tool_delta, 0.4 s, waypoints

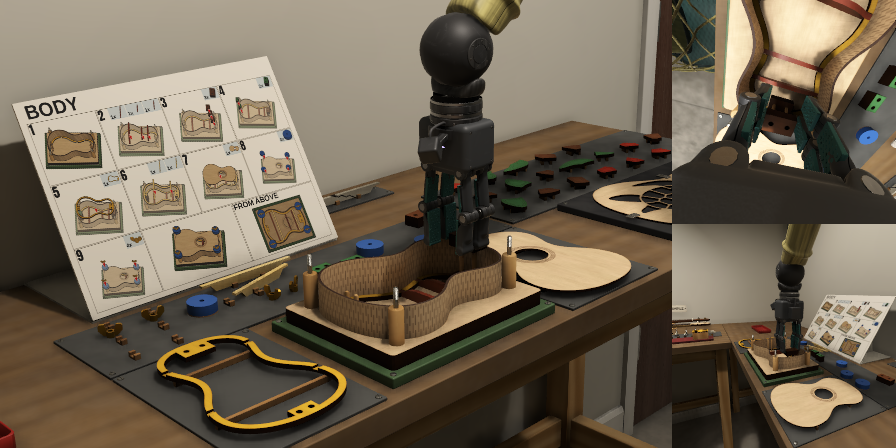R 135 457 1265, 0 100 0, -66 0 75, 41. Base. Camera 1437, -1 33 94, 100 4 0

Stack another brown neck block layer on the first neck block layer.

R500500511500500500490 B500500500
